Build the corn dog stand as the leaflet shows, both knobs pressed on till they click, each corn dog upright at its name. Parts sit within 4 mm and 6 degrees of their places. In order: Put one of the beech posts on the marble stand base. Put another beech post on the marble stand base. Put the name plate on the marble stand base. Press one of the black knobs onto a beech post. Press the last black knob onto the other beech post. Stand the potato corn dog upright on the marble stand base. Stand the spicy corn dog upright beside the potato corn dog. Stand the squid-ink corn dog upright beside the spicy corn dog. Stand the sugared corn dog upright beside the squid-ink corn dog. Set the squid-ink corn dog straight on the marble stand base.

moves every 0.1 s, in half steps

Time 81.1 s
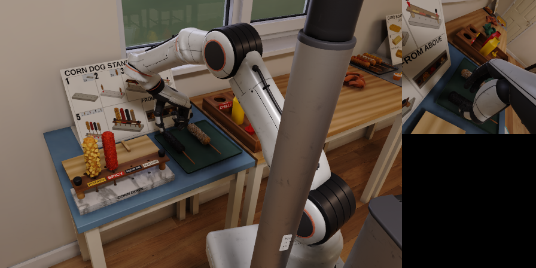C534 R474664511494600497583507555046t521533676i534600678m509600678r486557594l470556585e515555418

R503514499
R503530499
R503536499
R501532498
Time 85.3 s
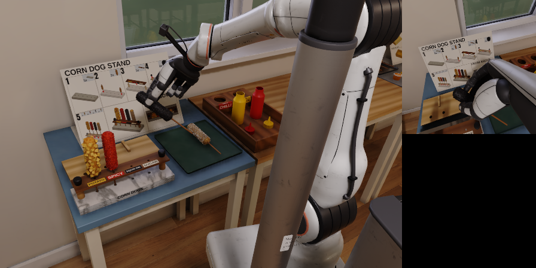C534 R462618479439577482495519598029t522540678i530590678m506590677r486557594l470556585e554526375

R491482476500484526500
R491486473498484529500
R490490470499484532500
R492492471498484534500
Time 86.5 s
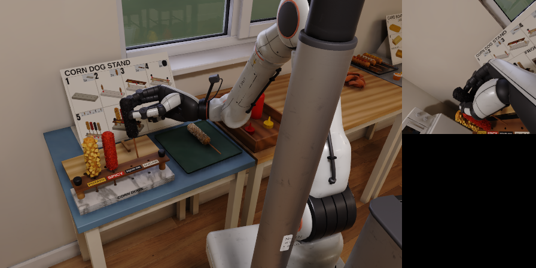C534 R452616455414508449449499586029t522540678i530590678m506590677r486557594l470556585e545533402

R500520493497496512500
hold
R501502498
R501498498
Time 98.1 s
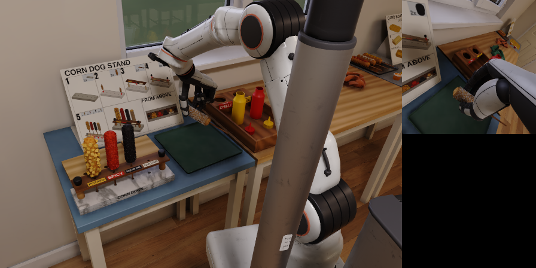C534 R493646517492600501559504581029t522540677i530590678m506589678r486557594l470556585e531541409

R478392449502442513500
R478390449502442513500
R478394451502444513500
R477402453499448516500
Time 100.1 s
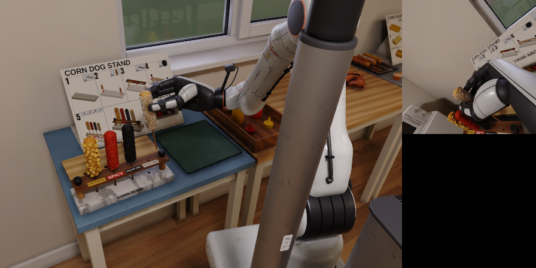C534 R464615463415512448448499585029t522540677i530590678m506589678r486557594l470556585e551533401

R493532484488498523500
R500526493494498510500
R500514496497498505500
hold
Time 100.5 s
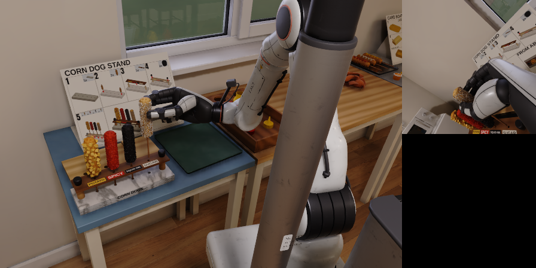C534 R463619462415503447447498585029t522540677i530590678m506589678r486557594l470556585e548537411

hold
hold
R503502499
R503508499499500502500
R503512499
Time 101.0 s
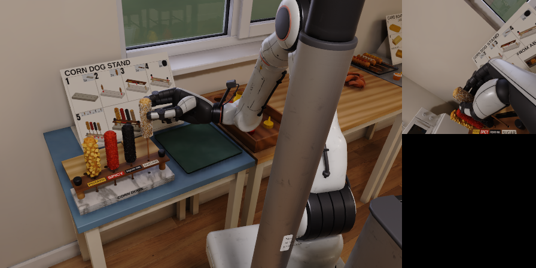C534 R463620462415502447447498585029t522540677i530590678m506589678r486557594l470556585e548538412

R503514499
R501512498
R501508498
R501504498
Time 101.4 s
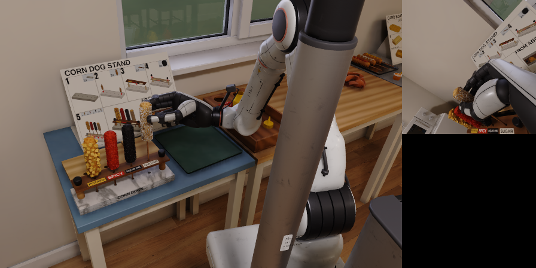C534 R463623462415502447447498585029t522540677i530590678m506589678r486557594l470556585e547540414

hold
hold
hold
R504512498502500501500
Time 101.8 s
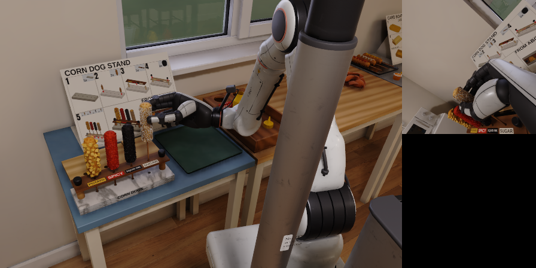C534 R463623462415502447447498585029t522540677i530590678m506589678r486557594l470556585e547540414

R504528498501500503500
R506540499501500503500
R507546497501500503500
R505542496
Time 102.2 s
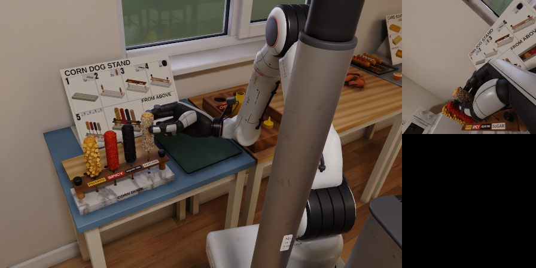C534 R464633462415501447447497585029t522540677i530590678m506589678r486557594l470556585e546545422

R502532497
R501524498
R501518498
R501512498
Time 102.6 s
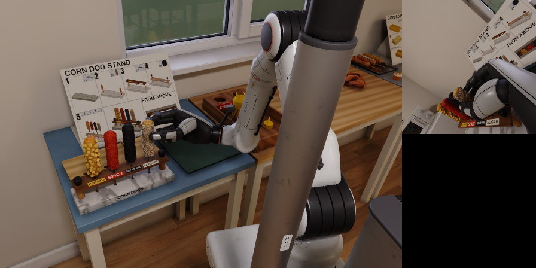C534 R464638461415501447447497584029t522540677i530590678m506589678r486557594l470556585e545549426

R503506499
R503502499
hold
hold
Rt496488500i500507500m500508499
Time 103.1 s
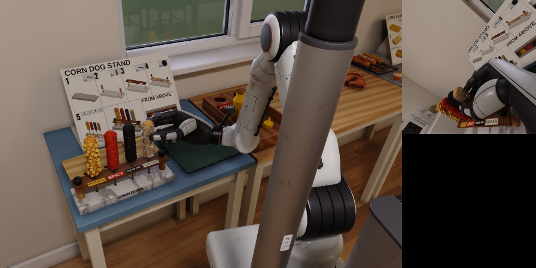C534 R464639462415501447447497585029t522540677i530590678m506589678r486557594l470556585e545550427

Rt496482499i499507500m501507499
Rt496482498i498507499m501507498
Rt499495499i500509500m500508500
Rt500507500i501505500m499505501
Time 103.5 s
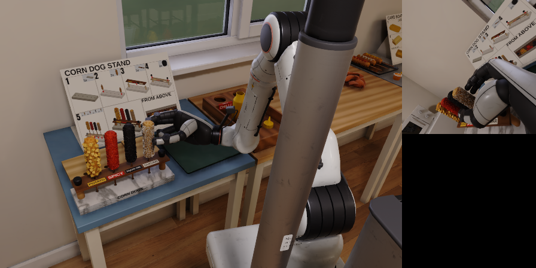C534 R464639462415501447447497585054t518523676i529598677m507598676r486557594l470556585e545550427

Rt501511501i501503501
Ri500499501
Rt500504500
Rt500502500
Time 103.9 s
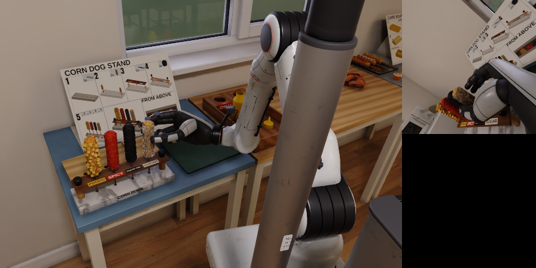C534 R464639462415501447447497585045t519534677i530600678m506601678r486557594l470556585e545550427

hold
hold
R518496509t502493500i504506500m503505500
R538490522t502487500i504511500m503510500
R561480535t502488500i503511500m503510500
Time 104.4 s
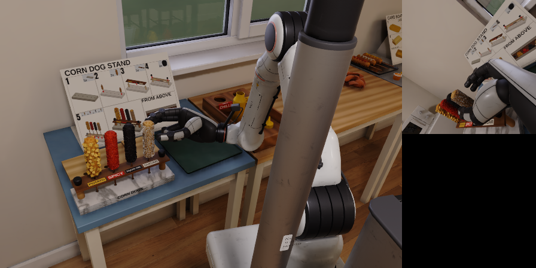C534 R469638465415501447447497585062t521525677i533608678m508608678r486557594l470556585e547550428

R571468542
R569456541
R555452532t500499500
R538460522
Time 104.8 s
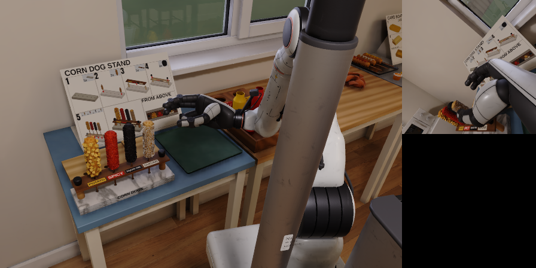C534 R483629473415501447447497585070t521521677i534612678m509612678r486557594l470556585e556547425

R523474512
R510486506
hold
R501498498
hold
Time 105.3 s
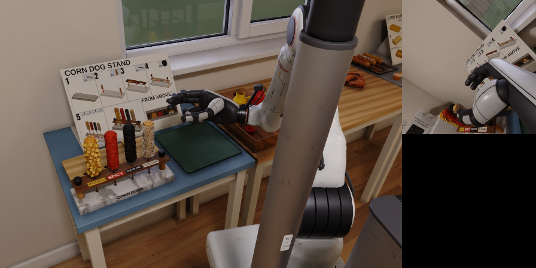C534 R485626475415501447447497585070t521521677i534612678m509612678r486557594l470556585e557546424

R499498497501500498500t500503500i500497500m500497500
R491492492506500490500t500509500i500491500m500492500
R481482486513500480500t500501500i500499500m499500500
R465470476521498466500t501510499i500495499m500496499r500500498l500500499
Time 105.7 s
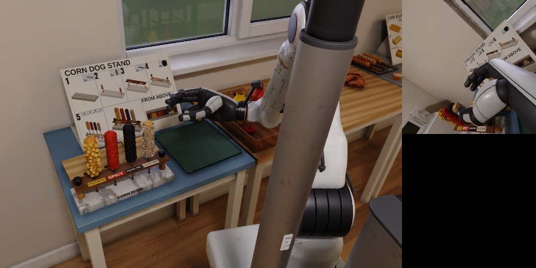C534 R483625474416510447447497584059t521526677i534606678m509607678r486557594l470556585e557542419

R454466471526498455500t500501500i500496500m500498500r499500500l500499500
R447462467530498448500t500504500m500496500
R446464466532500445500t499502500i500496500m500496501r500500501l500500501
R444468465533500443500m500496500
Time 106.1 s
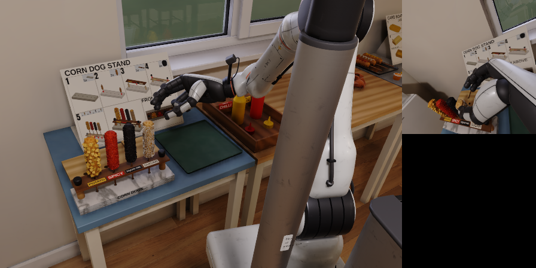C534 R472621468428550452445500583052t521530676i534602678m509604678r486557594l470555585e554529392

R444474465533500443500t500508499i499494499m500496499r500500499l501501499
R449480468532500449500t500499500i500499500m500499500r500499500l501500500
R456488473527500456500t501505500i500497500m500497500r500500499l500500499
R461494476524500461500t500498501i500502501m500500501r500500501l500500501
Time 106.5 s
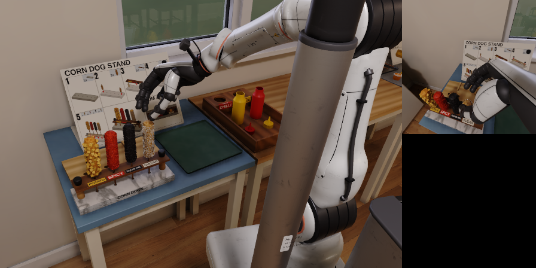C534 R462618462454582466445503583045t521533676i533599678m509601678r486557594l470556584e555526373

R462494478522500464500i500502500
R468498480519500469500
R469500481518500471500
R471502482518500471500
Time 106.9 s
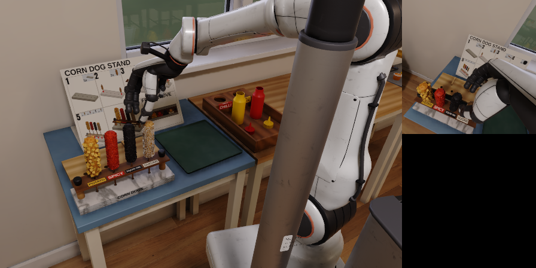C534 R455618458476595480446504584046t521533677i533601678m509601678r486557594l470556585e556526370

R470502484518498471500
R470502484516498470500
R475508484514500473500
R485516490511500483500
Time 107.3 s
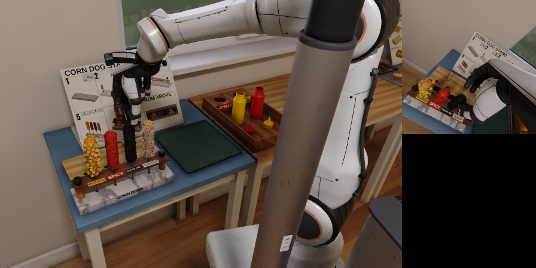C534 R449619455497600492446505584047t521533677i533601678m509601678r486557594l470556585e551526373

R493518496508500491500
hold
hold
R503500499
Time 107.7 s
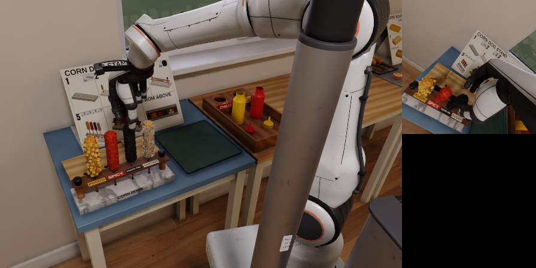C534 R448622455501600495446505584047t521533677i533601678m509601678r486557594l470556585e549526374

hold
R504504500
R509514501499500502500
R511522502500502504500
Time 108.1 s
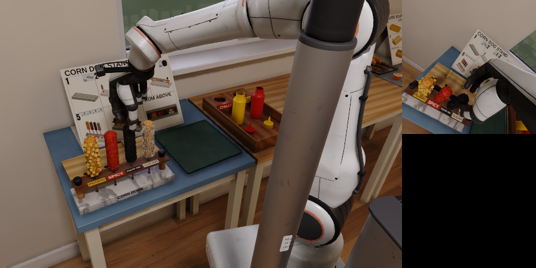C534 R448623455501600495446505584047t521533677i533601678m509601678r486557594l470556585e549526374

R506526501
R503524499
R502522497
R501514498
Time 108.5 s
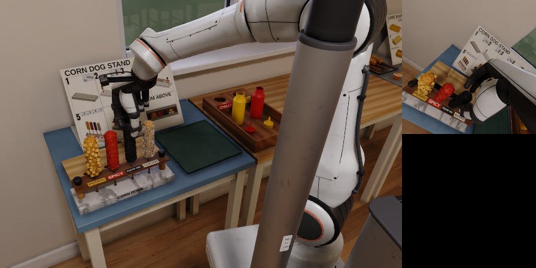C534 R448629455499600495447504584047t521533677i533601678m509601678r486557594l470556585e549526375

R503506499
hold
hold
hold
Rt500506500i500496500m500495500
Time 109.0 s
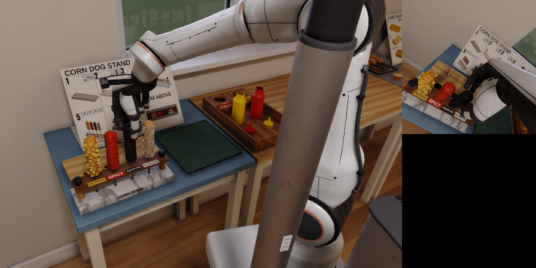C534 R448630455499600495447504585047t521533677i533601678m509601678r486557594l470556585e548527375

Ri500490500m500489500
Rt500506500i500489500m500489500
Rt500505500i500495500m500494500
Rt500505500i500497500m500498500
